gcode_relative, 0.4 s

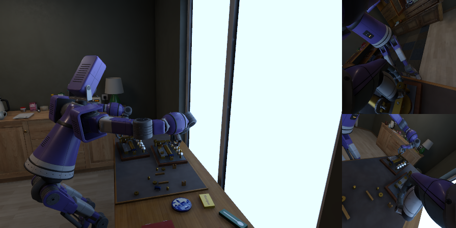R 472 -427 205, 0 0 -100, 18 98 0, 0, tips 17 40 106, 19 51 107, 6 43 68, -10 41 61. L 464 204 95, 2 -2 -100, 96 29 1, 18, tips 16 -30 124, 24 -63 125, 6 -63 124, -10 -43 56. Base. Camera -410 -1273 748, 68 68 -27, 71 -70 0

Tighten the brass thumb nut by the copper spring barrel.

T2 G91 G1 X0.7 Y-0.4 Z-0.1 A0.5 B0.0 C-34.8 S3.2
T2 M100 (thumb) -1.3 0.9 0.1
